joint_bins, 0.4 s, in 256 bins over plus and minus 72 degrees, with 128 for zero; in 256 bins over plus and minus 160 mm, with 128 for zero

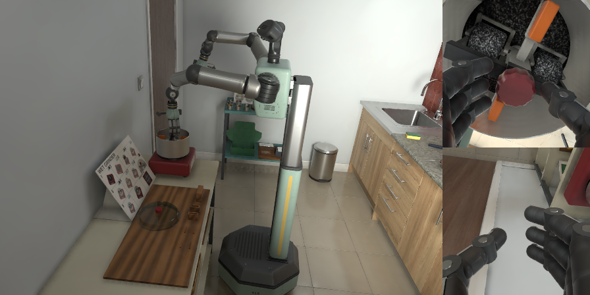R joints 140 62 -129 103 -76 17 22, 554 -395 467, 27 9 -96, -28 96 1, 19, tips 0 -19 145, 23 17 147, 0 18 147, -23 17 146. L joints 99 0 -119 66 -67 20 -83, 604 2 250, 0 0 -100, 49 -87 0, 53, tips 0 34 145, 23 -32 146, 0 -36 147, -23 -34 147. Torso joints 875. Base. Camera 55 1762 1016, 13 -90 -43, -99 -16 5

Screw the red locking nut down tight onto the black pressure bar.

128 128 128 128 128 128 128 39 128 128 128 128 128 128 128 128 128 128 128 128 123 129 137 124 120 121 209 100 128 128 128 128 128 128 128 129 128 128 129 128 130 128 128 128
